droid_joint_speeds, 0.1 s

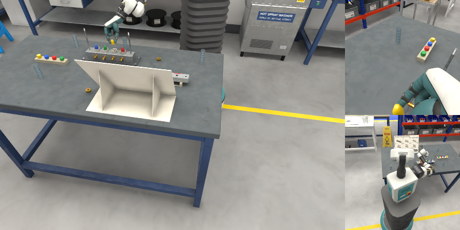R joints 8 52 80 12 -69 107, 451 -674 1004, 48 -5 -87, -14 -99 -2, 6, tips 16 32 124, 16 60 126, 7 45 63, -10 43 56, -22 41 51. Torso joints 448. Base. Camera 1728 -549 1663, -69 12 -71, 17 99 1

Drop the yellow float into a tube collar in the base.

[-0.68, 0.14, 0.29, -0.40, 0.02, 1.29, 1.00, 0.000, 0.000, 0.000, 0.000, 0.000, 0.000, 0.000, 0.000, 0.000, 0.000, 0.000, 0.000, 0.000, 0.000, 0.000, 0.000, 0.000, 0.000, 0.00]
